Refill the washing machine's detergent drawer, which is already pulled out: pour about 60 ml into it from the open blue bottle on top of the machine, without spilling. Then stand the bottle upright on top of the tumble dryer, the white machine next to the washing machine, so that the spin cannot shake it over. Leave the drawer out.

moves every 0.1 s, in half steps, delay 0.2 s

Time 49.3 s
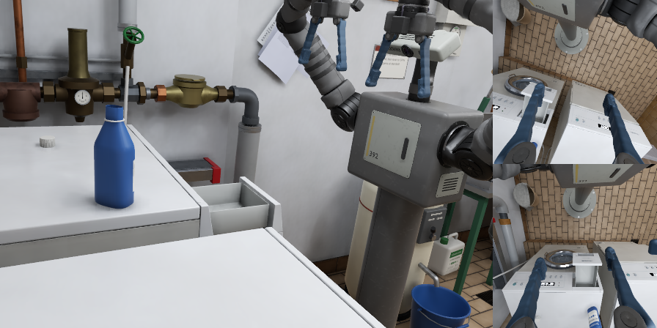C519 R548528551500600500561500421124e531499625 L584534502500600500561500421124e636507449

hold
R494504494498504502500
R483508487496512504500
R462518472491526509500
R439528458485542513500
R414540440475560516500
R393550427467574518500
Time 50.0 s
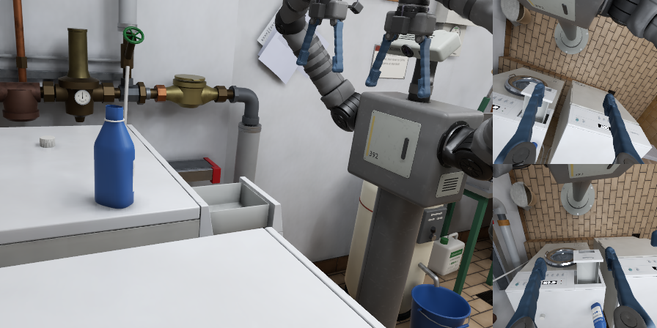C519 R544530548496600496552499415124e529501624 L584534502500600500561500421124e636507449

R380554416459582517500
R374558412453586513500
R374558408448586507500
R374558408442584504500e433590490
R374558408440582498500e433600490
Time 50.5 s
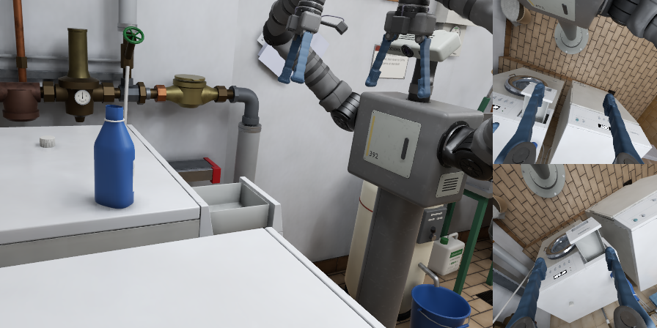C519 R522540532480595478503478403124e519512622 L584534502500600500561500421124e636507449

R376556408435578492500
R376556410433574486500
R376556410431572481500
R378556412428568475500
R378554412426564469500
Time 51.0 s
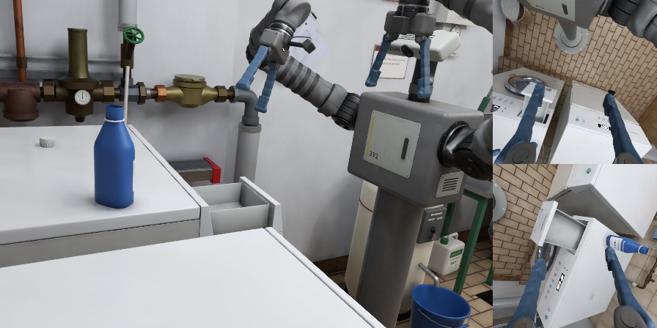C519 R498552515467583455454444431124e507531620 L584534502500600500561500421124e636507449

R380554414424560465500
R380554414423556461500
R380554414423550455500
R382552414423546451500
R382552416424540445500e499652458
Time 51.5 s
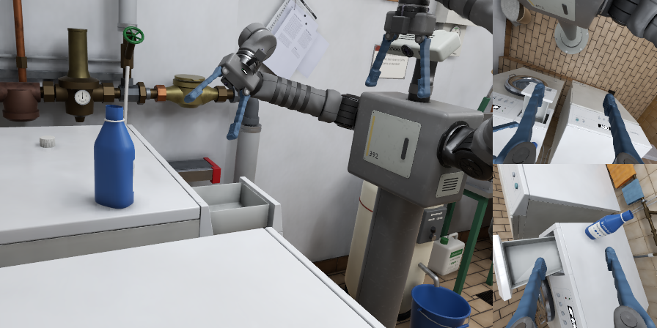C519 R475562497462564433421440487124e500556616 L584534502500600500561500421124e636507449

R384552418424536443500
R391550423428532443500
R399548433434526446500
R418540445447520453500
R437530460460514465500
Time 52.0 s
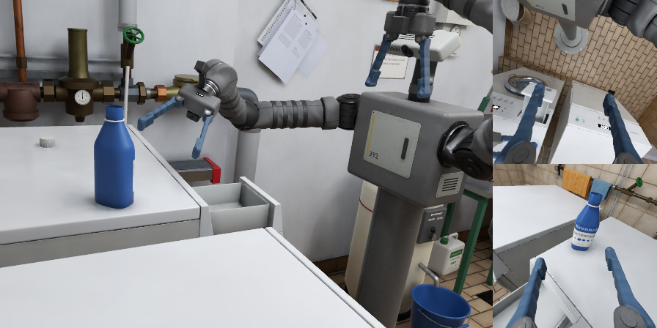C519 R453571481465542416407478528124e501582606 L584534502500600500561500421124e636507449

R460520473472510478500
R479510485
hold
hold
hold
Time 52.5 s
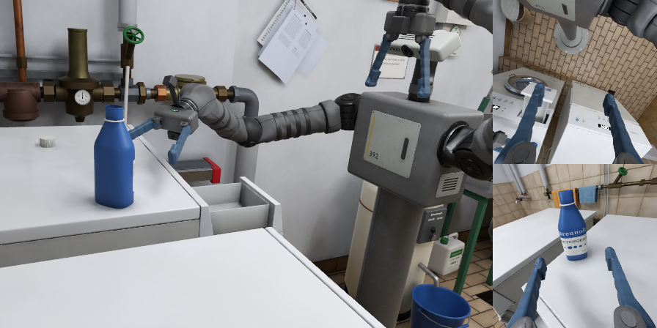C519 R445575476465531412407500536124e504590600 L584534502500600500561500421124e636507449

hold
R495504490
R491508479
R483514459
R476520441500498500500
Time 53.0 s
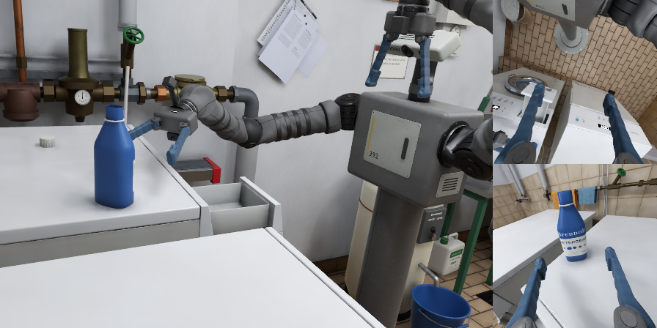C519 R444576475465531412407500537124e504590599 L584534502500600500561500421124e636507449

R471524426
R469526420
R469526422
R471524430
R476520441
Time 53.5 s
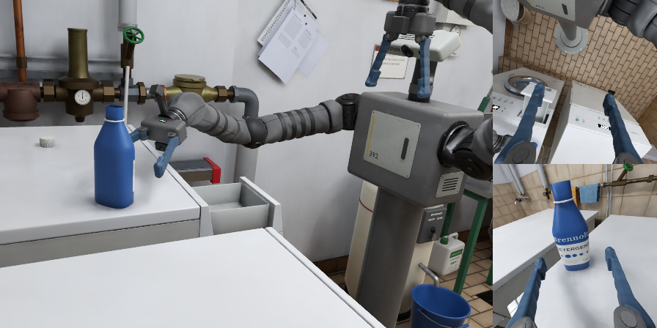C519 R439580462466531411406500535124e508585584 L584534502500600500561500421124e636507449

R483516453
R488512465
R490508477
R493506486
hold
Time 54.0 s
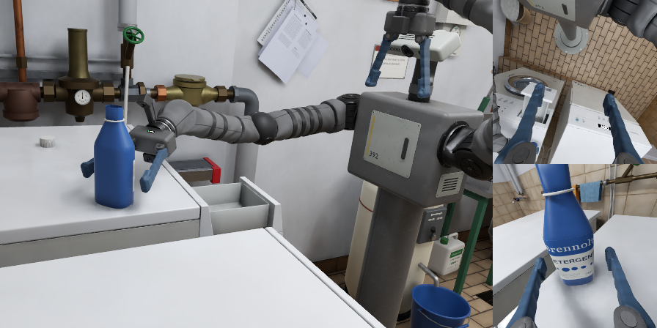C519 R436583452466531411407500536124e514578570 L584534502500600500561500421124e636507449

hold
hold
hold
R500500500500500500460
R500500500500500500460
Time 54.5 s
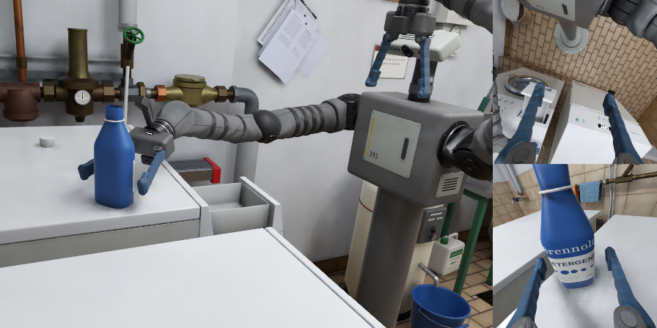C519 R435584452466531411407500536124e515576569 L584534502500600500561500421124e636507449

R500500500500500500460
R500500500500500500460
R500500500500500500463
hold
hold
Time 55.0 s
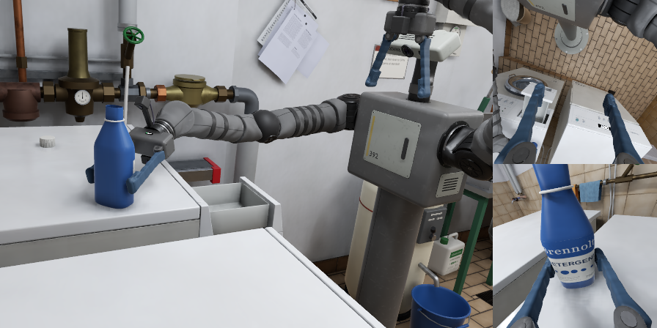C519 R435584452466531411407500536073e515576569 L584534502500600500561500421124e636507449

hold
R500500500
hold
hold
R500494500
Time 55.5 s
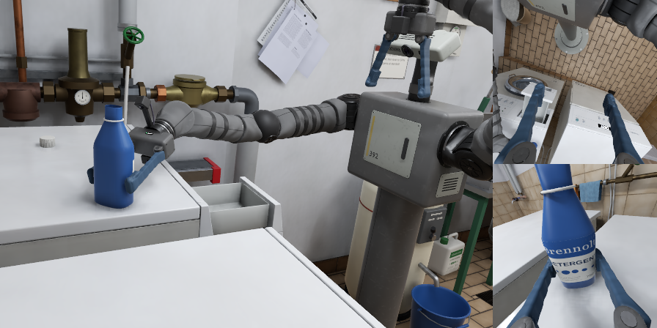C519 R435584452466531411407500536073e515576569 L584534502500600500561500421124e636507449

R502486500
R508476505
R521464511500498498500
R542460523500496496500
R565462536501492492500
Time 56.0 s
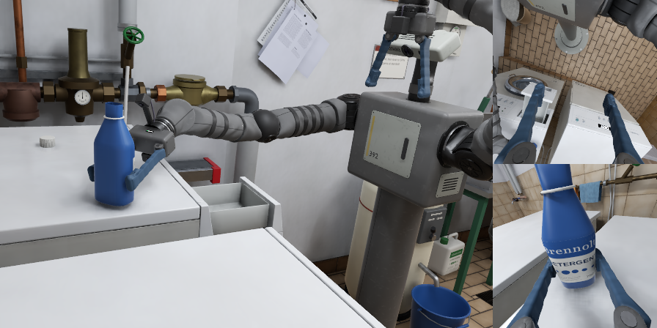C519 R436581452466531411407500536073e514577571 L584534502500600500561500421124e636507449

R589472548501490488500e462552593
R608480559503488484500e464554599
R621492566503486478500
R627496570504486474500
R629502570504486470500
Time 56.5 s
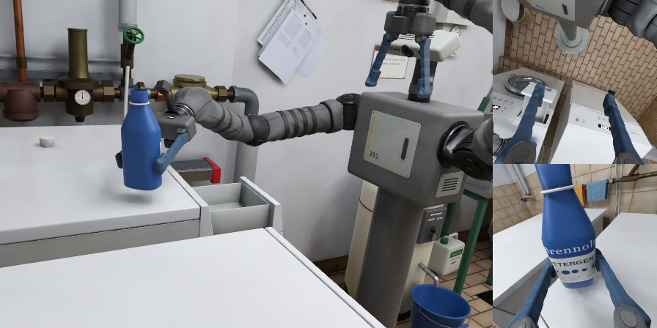C519 R452575461473534410405507531073e507586587 L584534502500600500561500421124e636507449

R629506570506486468500
R629514570506486464500
R629516570505486460500
R629520570505486456500
R629520570505486454500
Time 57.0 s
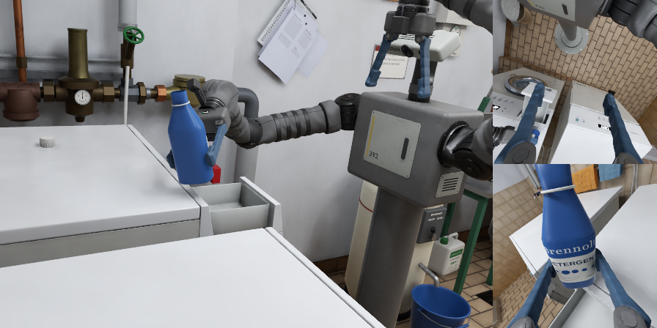C519 R477577475488541410407527524073e504592603 L584534502500600500561500421124e636507449

R627520570505486452500
R629522570505486448500e511548549
R629520570504488446500e517554545
R629520570504488444500
R625518568504488442500
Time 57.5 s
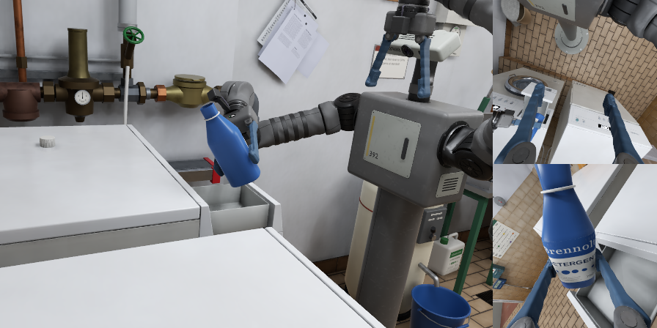C519 R502581488509544411418555518073e505601614 L584534502500600500561500421124e636507449

R619516566504490440500
R606516557504492438500
R593514548506494437500
R572512533508496437500
R556506522510496439500
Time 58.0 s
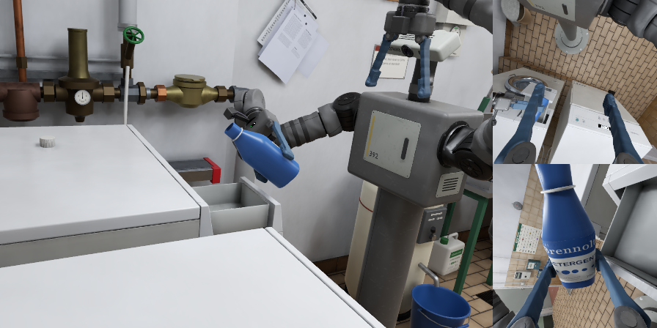C519 R524585500531538413445582517073e511613622 L584534502500600500561500421124e636507449

R537500514510498443500
R526498506509498449500
R516496505507500461500
R510496501506500472500
R504496502
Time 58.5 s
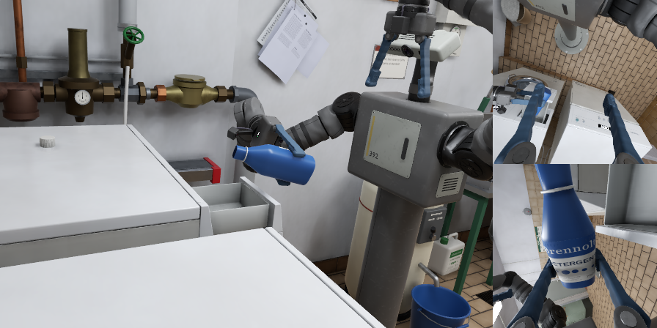C519 R532586503545530416478595522073e515620621 L584534502500600500561500421124e636507449

hold
hold
hold
R502502500502500494500
R502504500501500488500
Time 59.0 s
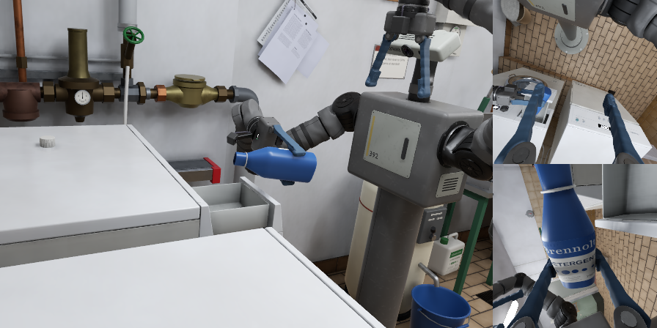C519 R532585503546528416485596524073e516621621 L584534502500600500561500421124e636507449

R502510500503500480500e516522493
R502512500505500478500e520526493
R502516500504500476500e520526495
R500512500505500478500
R500510500
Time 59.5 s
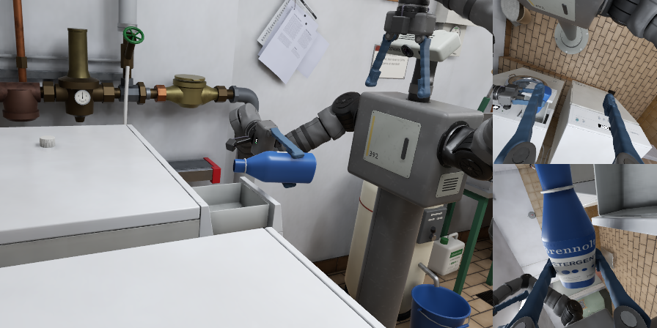C519 R533587503549524417496597526073e518624620 L584534502500600500561500421124e636507449

hold
R500502500
hold
hold
hold
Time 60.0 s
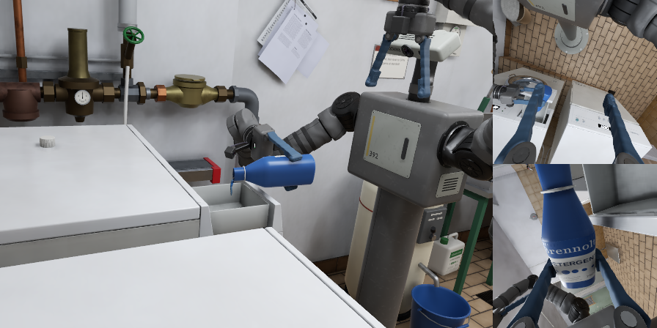C519 R533589503551522417503596527073e520626620 L584534502500600500561500421124e636507449

R500494500502500496500
R500490500501500492500
R500490500501500492500
hold
hold
